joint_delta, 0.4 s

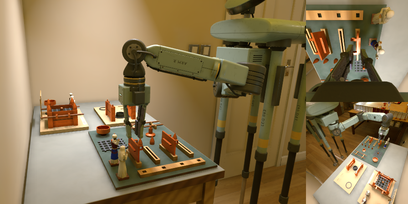R joints -62 103 80 83 78 101 68, 756 183 107, -1 -1 -100, 100 -2 -1, 20. Torso joints 592. Base. Camera 1008 834 383, -42 -87 -25, -90 43 3

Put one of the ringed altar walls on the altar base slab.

R500498504497507496506500
